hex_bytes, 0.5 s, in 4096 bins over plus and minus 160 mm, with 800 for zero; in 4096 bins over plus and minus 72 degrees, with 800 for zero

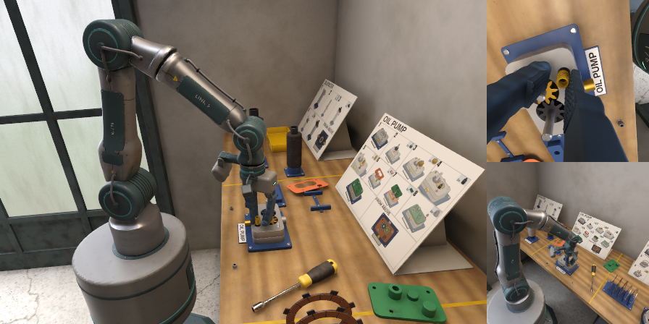R 0 500 706, 0 100 1, -86 0 51, 22. Base. Camera 569, -3 42 91, 100 7 0

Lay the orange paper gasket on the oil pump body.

8058107D8800800800C0E800800800
